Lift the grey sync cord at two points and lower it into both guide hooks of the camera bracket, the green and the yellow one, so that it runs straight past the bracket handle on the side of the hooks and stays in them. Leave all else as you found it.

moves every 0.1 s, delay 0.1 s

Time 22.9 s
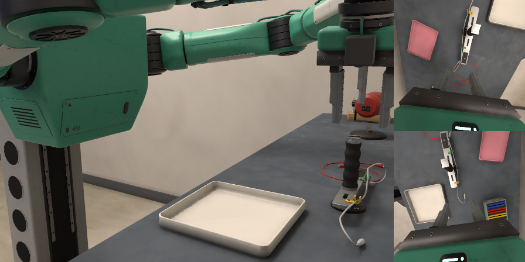C512 R556526378508599512585500448050e461482348 L586525425500600500415500552050e558488513

hold
hold
hold
hold
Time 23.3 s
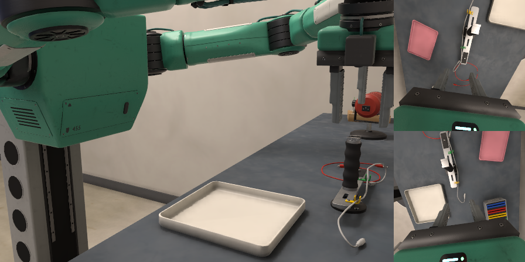C512 R556526378508599512585500448050e461482348 L586525425500600500415500552050e558488513

hold
hold
hold
hold
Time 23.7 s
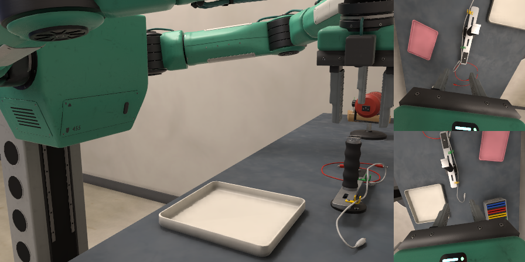C512 R556526378508599512585500448050e461482348 L586525425500600500415500552050e558488513

hold
hold
hold
hold
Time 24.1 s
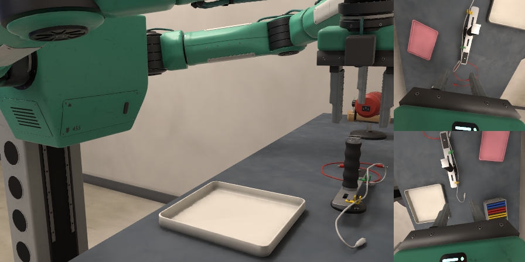C512 R556526378508599512585500448050e461482348 L586525425500600500415500552050e558488513

hold
hold
hold
hold
